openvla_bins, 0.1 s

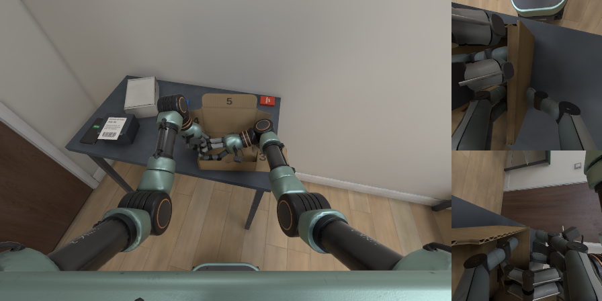R -80 16 717, -93 34 14, -31 -49 -82, 28, tips 0 -23 146, 12 22 146, -12 22 147. L -100 -7 786, 27 55 79, -96 15 22, 3, tips 0 6 140, 12 -14 144, -12 -15 144. Base. Head 0 55. Camera 1445, 0 -57 -82

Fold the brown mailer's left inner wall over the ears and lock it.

128 129 131 128 130 129 57 128 128 128 128 128 128 128 128 128 128 128 128 128 128 128 0 128 130 129 128 126 129 128 126 129 128 128 128 128 128
